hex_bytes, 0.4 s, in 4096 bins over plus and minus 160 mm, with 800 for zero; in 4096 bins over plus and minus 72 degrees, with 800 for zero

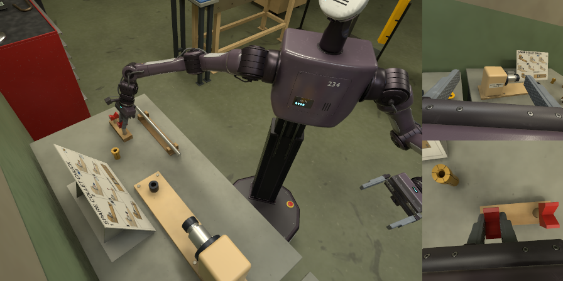R -384 1016 938, -27 94 -22, -63 0 77, 22. L 502 690 362, -94 12 -33, -34 -10 94, 110. Base. Camera 1928, 4 77 64, 100 -5 0

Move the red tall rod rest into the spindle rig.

8577F472F800800800FFA800801805800800800000800800800
